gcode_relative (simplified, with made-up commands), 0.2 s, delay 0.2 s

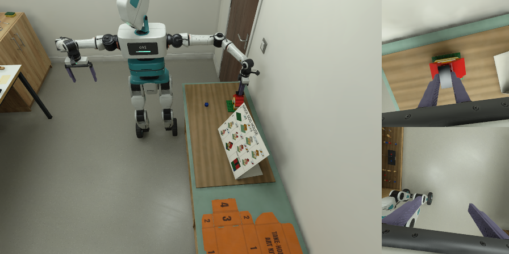R 304 -402 333, 0 0 -100, 0 -100 0, 128. L 310 715 163, -1 0 -100, 100 -8 -1, 31. Base. Camera 1556 174 1336, -62 8 -78, 9 100 3

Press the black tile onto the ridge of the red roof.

T2 G91 G1 X0.0 Y-0.1 Z-2.3 A0.0 B0.0 C0.0 S0.0
